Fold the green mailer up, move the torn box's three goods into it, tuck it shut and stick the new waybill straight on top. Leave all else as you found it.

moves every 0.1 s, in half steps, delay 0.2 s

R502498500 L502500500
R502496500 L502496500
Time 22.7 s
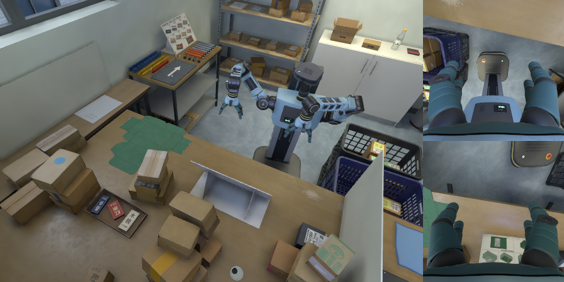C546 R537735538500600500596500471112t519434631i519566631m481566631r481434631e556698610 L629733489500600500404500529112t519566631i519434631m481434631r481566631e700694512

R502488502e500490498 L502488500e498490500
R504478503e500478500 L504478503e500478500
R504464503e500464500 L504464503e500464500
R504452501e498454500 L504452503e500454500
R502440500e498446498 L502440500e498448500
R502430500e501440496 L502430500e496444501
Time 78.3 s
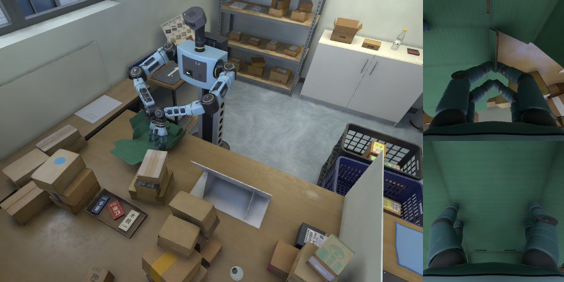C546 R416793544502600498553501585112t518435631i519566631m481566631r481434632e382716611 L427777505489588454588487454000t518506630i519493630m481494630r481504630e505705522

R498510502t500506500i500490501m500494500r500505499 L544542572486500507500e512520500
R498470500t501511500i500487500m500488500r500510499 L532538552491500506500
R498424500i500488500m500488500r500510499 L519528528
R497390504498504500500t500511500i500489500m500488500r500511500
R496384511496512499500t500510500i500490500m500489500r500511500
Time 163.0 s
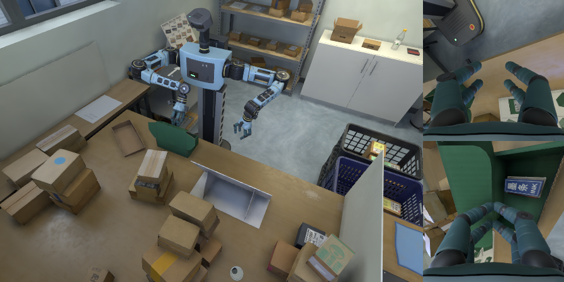C546 R452750529476581447534558574000t519495631i519506632m481504631r481492631e394688581 L553757516483598507559516421035t518525631i519474631m481474631r481526631e611694570

R399486563526494475500 L415480474483558523500t500496500i500504500
R388490559526492473500r500505498 L410478471481562525500t500496500i500504500
R387490552524492470500t500501499i500497498m500499499r500502499 L406478469480562527500t500495499i500507498m500508498r500492498
R391490545523492468500t500494500i500505499m500507500r500496500 L403478468482560527500t500489496i500516494m500517493r500483493
R397492524517494465500t500489500i500509499m500511500r500492500 L395478466483558525500t500498499i500504499m500505498r500495498
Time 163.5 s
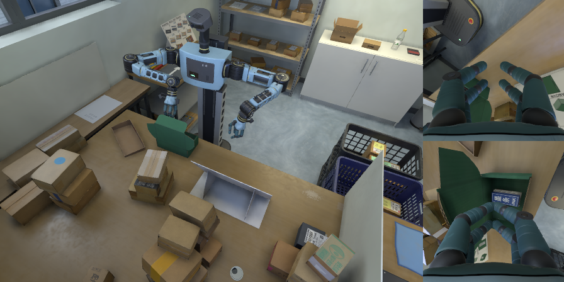C546 R438746542489591459539542582000t519495631i519506632m481504631r481492631e377687600 L540755512474596505530514406020t518518631i519482631m481482631r481518631e609693562

R403494505510494461500i500509499m500511500r500492500 L385476462483556523500t500503502i500496502m500494502r500506502
R407494487505492458500m500507500 L378474459483554523500
R408496479503492456500 L374474458485552523500i500494502e424480413
R412494472501492455500 L374476458485548523500t500501500m500497501r500503501
R417496467499494453500 L376476458488546526500
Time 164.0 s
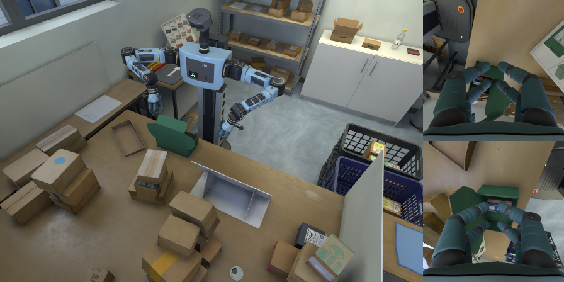C546 R419745546515594470542521588015t519484631i519515631m481515631r481484631e368690627 L518750504461592508489504401013t518515631i519486630m481486630r481514630e599690547

R430500451496494448500 L386482456499536533500
R446508436493496443500 L397492454512526539500
R474522427490496447500e507528444 L408510461521514539500
R498532428491498455500e511530435 L420524473521506535500
R509530449494500470500 L444524486517502526500
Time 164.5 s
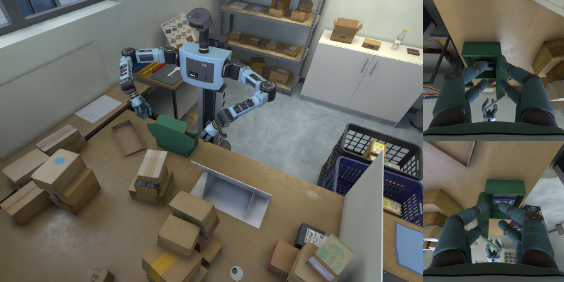C546 R404745538547584472542506591017t519483631i519516631m481516631r481483631e368693629 L494746496448583519460496408017t518516631i519483631m481483631r481517631e583690531

R510518471 L470516496
hold
hold
hold
hold
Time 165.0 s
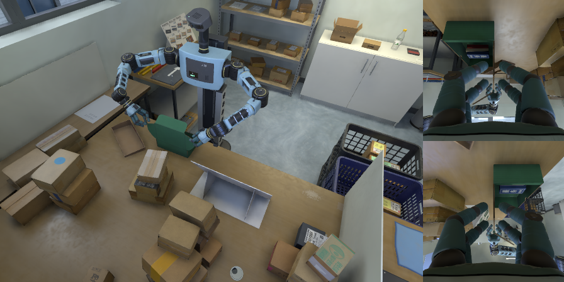C546 R404749528564571470542501591017t519483631i519516631m481516631r481483631e369697621 L482749492436571529457499410017t518516631i519483631m481483631r481517631e574695527

hold
hold
R504498503
hold
hold
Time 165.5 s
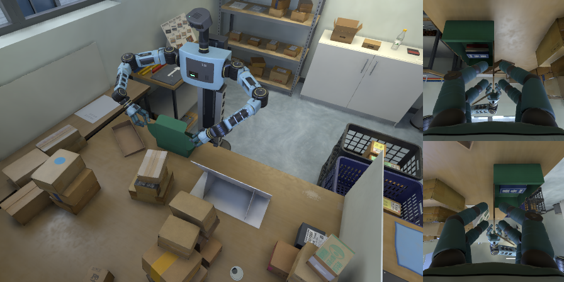C546 R404750528564571470542501591017t519483631i519516631m481516631r481483631e370697621 L482749492435571529458499409017t518516631i519483631m481483631r481517631e574695527

hold
R513510495 L491510506
R525522489 L482522510
R534532484502500498500 L473532513502500498500
R536534485t500505500i500496500m500495500r500505500 L471534514t500495500i500504500m500505500r500495500
R527524489 L478526510
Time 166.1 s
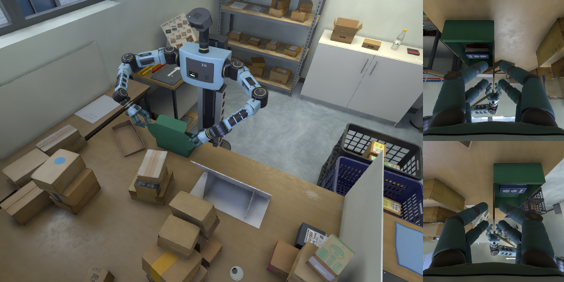C546 R406751527564571470542501591017t519483631i519516631m481516631r481483631e370698620 L481751493435571529458499409017t518516631i519483631m481483631r481517631e573696526

R515512495t500505500i500496500 L488514508t500495500i500504500m500505500r500495500
Rt500505500i500496500m500495500r500505500 Lt500495500i500504500m500505500r500495500
Rt500505500i500496500m500495500r500505500 Lt500495500i500504500m500505500r500495500
R502500502t500505500i500496500m500495500r500505500 Lt500495500i500504500m500505500r500495500
Rt500505500i500496500m500499500r500505500 Lt500495500i500504500m500505500r500495500
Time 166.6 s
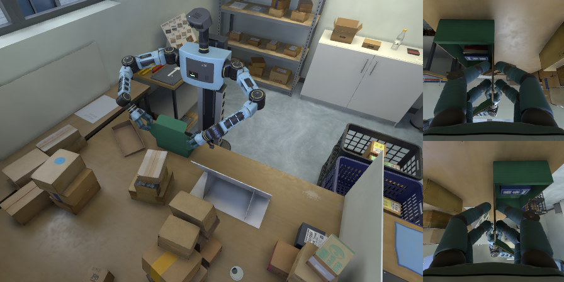C546 R410755525564571470542500591007t519489631i519512631m481511631r481488631e371700616 L477755494436571530458500409007t518510631i519488631m481489631r481511631e570698525

Rt500500499i500495500m500501500r500504500 Lt500501500i500504500m500500499r500499500
Rt500504498i500495498m500494497r500504498 Lt500497498i500505498m500506497r500494497
Rt500509496i500487494m500484493r500512494 Lt500491495i500513494m500515493r500486493
Rt500515493i500480489m500477488r500519489 Lt500485492i500519489m500522488r500479488
Rt500515492i500479488m500477488r500520488 Lt500485493i500520489m500522488r500478488
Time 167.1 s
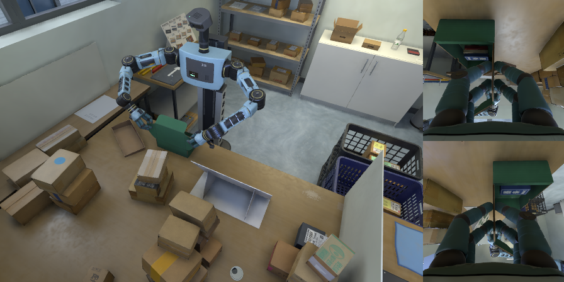C546 R410755525564571470542500591000t519493631i519509632m481510631r481493631e371700617 L477755494436571530458500409000t518508631i519491631m481491631r481508632e570698525

Lt500486493
Lr500479488
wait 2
R501498504500504500500 L502498502500496500500
R506498511502526500500 L506500511500474498500
R512500521502550502500 L508500522500450498500
R517500528500568502500 L510500533500432498500
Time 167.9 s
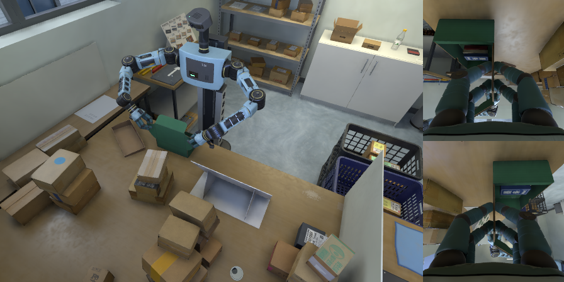C546 R410756525564571470543500590000t519494630i519508631m481507631r481494630e371700617 L477756494436571529459500409000t518506630i519492630m481493631r481506631e570698525

R523500529500578500500e485470572 L509500537500422500500
R525500526500580500500e491470555 L503500535500420502500
R528500522500578498500e497480532 L499500536500420502500e534472521
R532500521500578498500e498488520 L494500540502422502500e521496515
R535500517498580498500 L490500541502422502500
